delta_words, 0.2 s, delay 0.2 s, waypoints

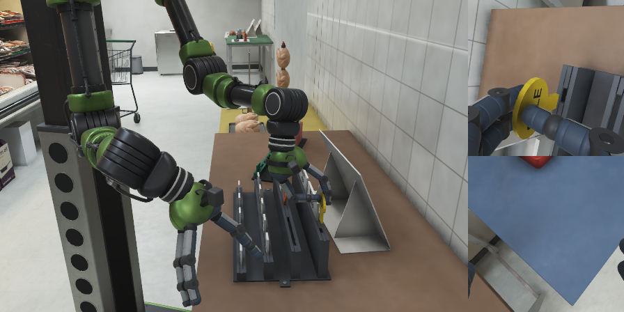R -24 409 536, 42 81 -40, -69 0 -72, 126, tips 0 -75 146, 12 74 147, -12 74 147. L 175 445 827, 56 81 -17, -83 55 -12, 0, tips 0 -11 134, 12 -23 149, -12 -23 149. Base. Camera 622, -1 37 93, 100 2 0

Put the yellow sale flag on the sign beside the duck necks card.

R up 1 away 1 ccw 1 L left 14 up 62 away 90 tipaway 0 open 1t500497499i500505499m500505499 B500499500
